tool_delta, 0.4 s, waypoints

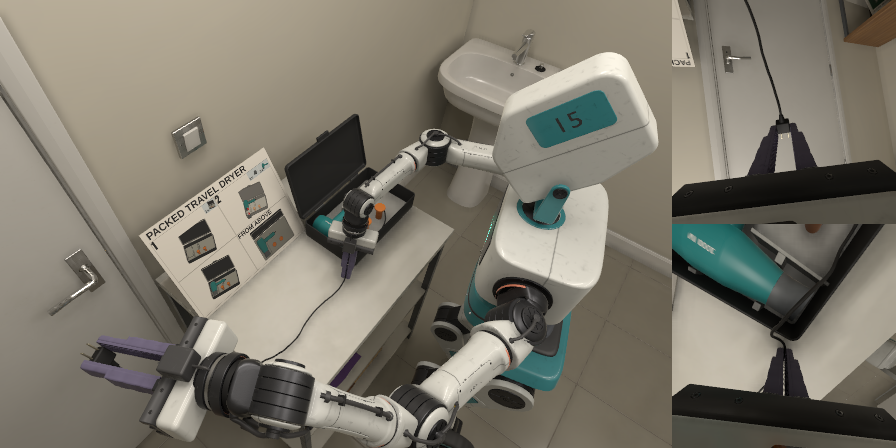R 54 1071 683, -8 98 -18, 96 3 -29, 4. L -289 550 219, -94 24 26, -27 0 -96, 23. Base. Camera 1106, 2 78 63, 100 -2 0

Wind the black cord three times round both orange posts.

R502492469509487531496 L500500500499500499477 B500500500
